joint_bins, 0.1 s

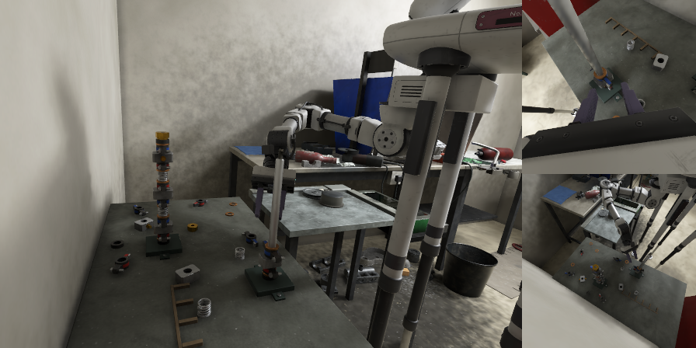R joints 6 97 -98 130 -82 34 -11, 331 437 902, -46 55 -70, 77 64 0, 43. Torso joints 605. Base. Camera -127 906 1167, 70 -67 -25, -67 -74 8

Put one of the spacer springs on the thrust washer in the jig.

132 121 125 121 133 132 112 99 128 128 128 128
